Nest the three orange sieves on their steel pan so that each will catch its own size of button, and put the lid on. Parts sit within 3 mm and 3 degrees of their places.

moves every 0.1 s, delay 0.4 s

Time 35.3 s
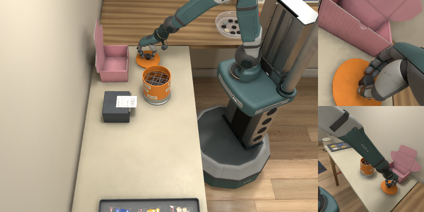C554 R490766525500600500404500529028t515525625i521568625m504569625e580654502

Rt500508498i500496499m500498499
Rt501514496i500493498m500497498
Rt501518495i500491497m500495498
Rt501516495
Rt500511497i500493498
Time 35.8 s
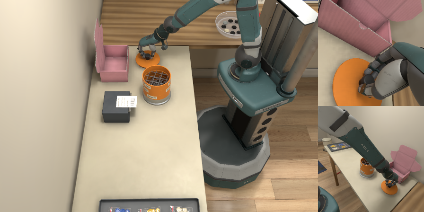C554 R490766525500600500404500529020t515528625i521563626m504565626e580654502

hold
Ri499493498
Rt501511497
hold
R500497500
R500492500
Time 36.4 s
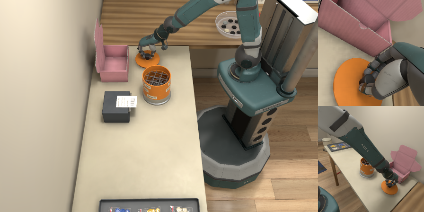C554 R490766525500600500404500529019t515530624i522562625m504565625e580654502

R500482500
R500471500
R500461500t501512497m501494498
R500453500t501514496i499492497
